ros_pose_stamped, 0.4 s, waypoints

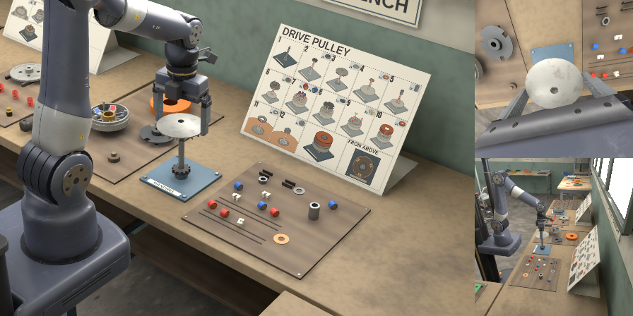R 416 -9 148, -1 -1 -100, 16 -99 1, 109. Base. Camera -681 -969 1000, 68 49 -54, 61 -79 5
pose: {position: {x: 0.4162, y: -0.0094, z: 0.1476}, orientation: {x: 0.997, y: 0.081, z: -0.003, w: 0.003}}
gripper: {position: 0.1090}
base: {forward: 0.0000, left: 0.0000, turn_left: 0.000}

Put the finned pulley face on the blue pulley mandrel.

pose: {position: {x: 0.4163, y: -0.0098, z: 0.1376}, orientation: {x: 0.997, y: 0.081, z: -0.003, w: 0.004}}
gripper: {position: 0.1000}
base: {forward: 0.0005, left: -0.0003, turn_left: -0.001}
